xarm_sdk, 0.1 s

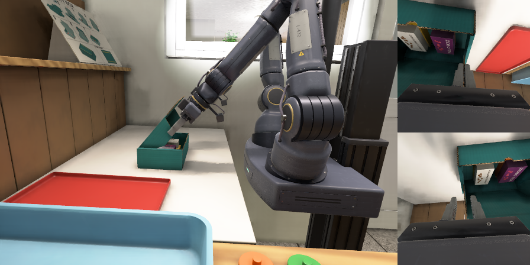R 420 -182 162, 66 4 -75, -5 100 0, 30. L 435 36 136, 66 3 -75, -7 100 -2, 2. Base. Camera 287 765 323, 8 -97 -25, -100 -9 3
right.set_servo_cartesian([419.7, -181.9, 161.7, 179.7, 41.1, -177.3])
right.set_gripper_position(229)
left.set_servo_cartesian([435.3, 36.1, 136.0, -178.4, 41.5, -175.2])
left.set_gripper_position(14)
base.move(0.0, 0.0, 0.0)

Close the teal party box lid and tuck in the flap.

right.set_servo_cartesian([417.3, -191.2, 173.3, 182.1, 38.9, -170.3])
right.set_gripper_position(230)
left.set_servo_cartesian([435.7, 35.8, 136.3, -178.4, 41.7, -175.2])
left.set_gripper_position(0)
